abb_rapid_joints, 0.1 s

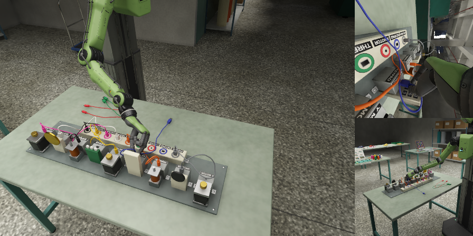R joints 1 39 69 -21 -17, 504 -573 118, 23 -75 -63, 96 29 0, 0, tips 15 35 124, 16 57 125, 6 43 74, -10 40 66. Torso joints 866. Base. Camera 959 -963 796, -41 63 -66, 84 54 -1
MoveAbsJ [1.5,39.2,68.8,-20.8,-17.3], vmax, fine, tool0;
g_MoveTo 0.0;
Set_thumb [15.3,35.1,124.1];
Set_index [16.2,57.0,125.4];
Set_middle [5.8,43.3,73.8];
Set_ring [-9.9,40.3,66.2];
Set_torso [865.5];
Set_base [0.0,0.0,0.0];

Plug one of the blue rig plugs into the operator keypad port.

MoveAbsJ [1.5,39.0,68.2,-20.2,-17.5], vmax, fine, tool0;
g_MoveTo 0.6;
Set_thumb [15.3,36.1,124.1];
Set_index [16.2,56.0,125.4];
Set_middle [5.8,43.3,74.9];
Set_ring [-9.9,40.4,65.2];
Set_base [-0.1,0.0,0.0];
